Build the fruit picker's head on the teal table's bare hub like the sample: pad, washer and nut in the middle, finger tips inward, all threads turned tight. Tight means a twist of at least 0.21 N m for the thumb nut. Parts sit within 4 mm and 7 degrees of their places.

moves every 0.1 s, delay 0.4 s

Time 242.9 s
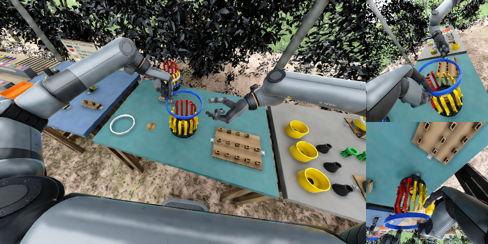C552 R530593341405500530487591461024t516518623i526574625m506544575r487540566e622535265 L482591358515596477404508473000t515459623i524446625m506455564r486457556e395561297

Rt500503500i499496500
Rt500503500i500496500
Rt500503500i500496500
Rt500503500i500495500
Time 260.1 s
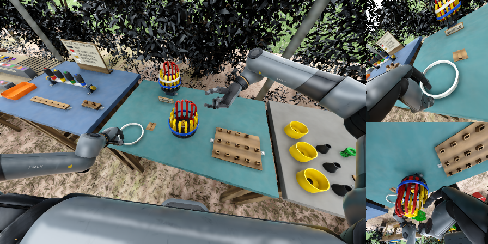C552 R530593354401500484506591459024t517518624i526574625m506544575r487540566e606549289 L416646332502600507526506404007t516471623i525437625m506456575r487460567e375540255

L500500500
hold
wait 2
L501501502
L502503503
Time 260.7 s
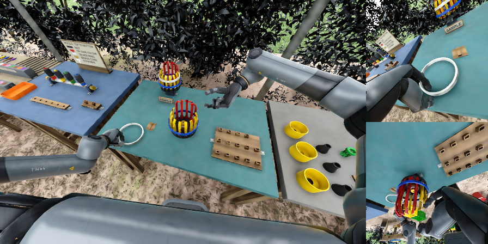C552 R530593354401500484506591459024t517518624i526574625m506544575r487540566e606549289 L415648332502600506526506404007t516471623i525437625m506456575r487460567e375542255

L502505502
L501506500
L500505500
L500505500
L500505500
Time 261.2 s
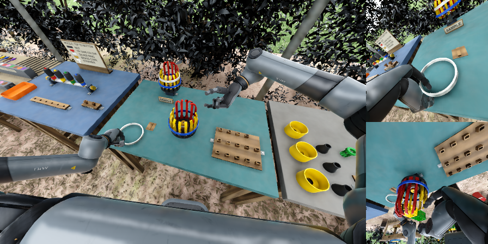C552 R530593354401500484506591459024t517518624i526574625m506544575r487540566e606549289 L416649332502600506526506404007t516471623i525437625m506456575r487460567e374544255

L500506500
L500506499
L500505499
L500500500
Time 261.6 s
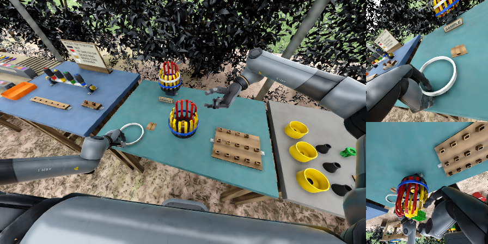C552 R530593355401500484506591459024t517518624i526574625m506544575r487540566e606549289 L416651333502600506526506404007t516471623i525437625m506456575r487460567e374547255

Lt501501501
hold
hold
hold
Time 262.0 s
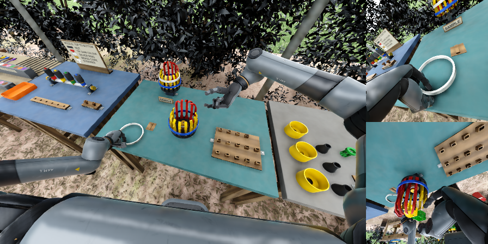C552 R530593355401500484506591460024t517518624i526574625m506544575r487540566e606549289 L416652333502600506526506404006t516470623i525437625m506456575r487460567e374549256

hold
Lt500495500i499504500
L500501500t500494500
Lt500494500i499505500
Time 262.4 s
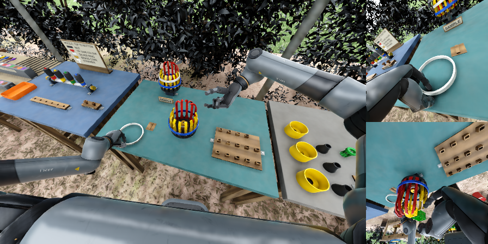C552 R530593355401500484506591459024t517518624i526574625m506544575r487540566e606549289 L416652333502600506526506404007t517471624i525437625m506456575r487460567e374548255

Lt500494500i499505500
Lt500494500i499505500
Lt500493500i499505500
Lt500493499i499506500
Lt501493498i500506498m500500499r500500499
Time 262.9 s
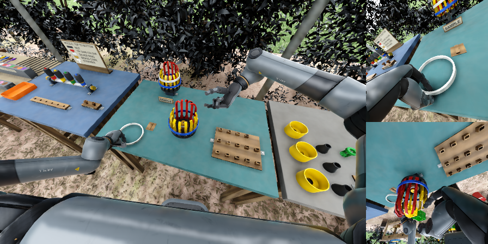C552 R530593355401500484506591459024t517518624i526574625m506544575r487540566e606549289 L416652332502600506526506404001t516467624i525441625m506456575r487460567e374548255

Lt502488495i499512494m500500497r500500497
Lt503482492i499517491
Lm500500497r500500497
Lm500500497r500500497
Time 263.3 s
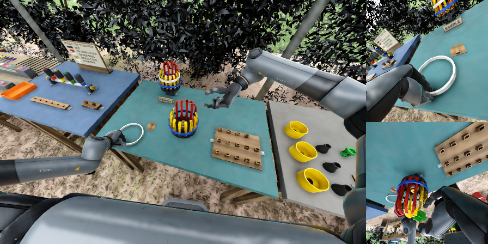C552 R530593355401500484506591459024t517518624i526574625m506544575r487540566e606549289 L416652333502600506526506404000t516462625i524445626m506456575r487460567e374548255

L500498500i499516493m500500497r500500497
L500492500m500500497r500500497
L500481500
L500466500t506484495m500500497r500500497
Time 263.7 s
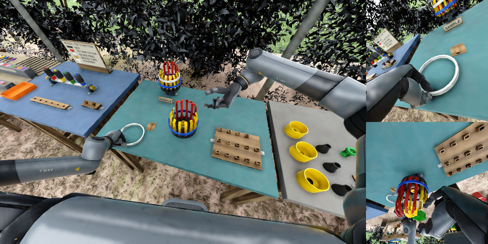C552 R530593354401500484506591459024t517518624i526574625m506544575r487540566e606549289 L416652332502600506526506404000t515460623i524447624m506456572r487460564e374548255

L500454500
L502449501i499518492m500500497r500499498
L506446504500503500500
L514443509501507500500t507485495m500499498r500499499
